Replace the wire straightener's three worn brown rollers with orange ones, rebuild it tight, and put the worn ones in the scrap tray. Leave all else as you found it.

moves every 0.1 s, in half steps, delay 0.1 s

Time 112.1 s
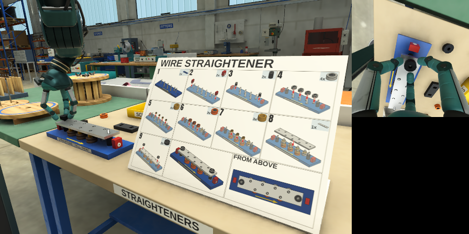C516 R394554463501600500586499552038t500473653i524514653m476514653e428488410

R498500498502618502500
R498500500502600500500
R500500500502570500500
R500500500502534500500
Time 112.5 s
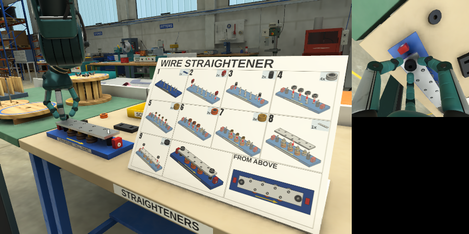C516 R394554463500600499596499473038t500473653i524514653m476514653e431496396

hold
hold
R500500500
hold
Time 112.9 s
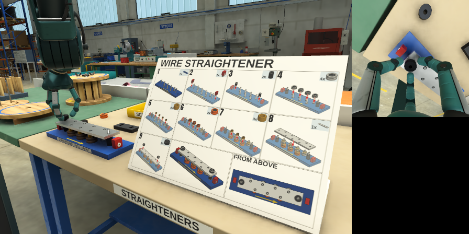C516 R394554463500600500591500459038t500473653i524514653m476514653e431498394

Rt500504500i497498500m503499500
Rt500506500i495497500m504497500
R500500500500498500500t500506500
Rt500506500i495497500m505497500
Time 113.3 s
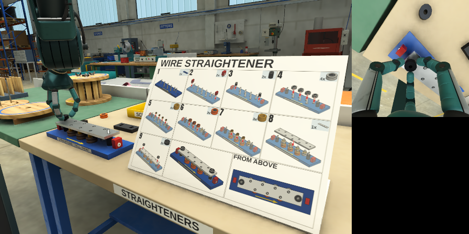C516 R394554463500600500591500459031t500477653i521512653m479512653e431498394

Rt500503500i498499500m505497500
R502502500500498500500t500500499i499500499
R502502500500494500500t500507497i492495496m506496497
R502502500500468500500t500516492i481489489m517490490
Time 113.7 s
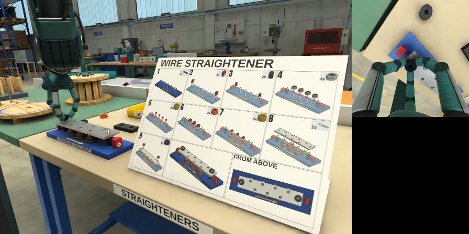C516 R394554463500600500592500461027t500479653i519511653m482511653e431497394

R500500500500436500500t500523489i474485484m524486484
R500500500500404500500t500523488i474485483m525486483
R502500500500386500500t500524487i472483482m527484482
R502498500498378500500i472483481
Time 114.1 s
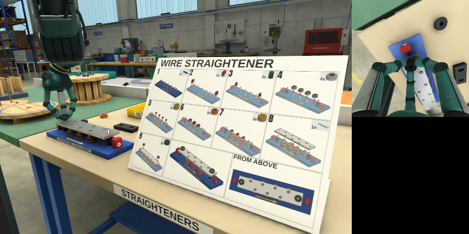C516 R394554463500600500600499510023t500481652i518510652m483510652e431495400

R500498502498376500500t500524487
R500498502498374500500i472483482
R500498502500374500500
R500498502500374500500
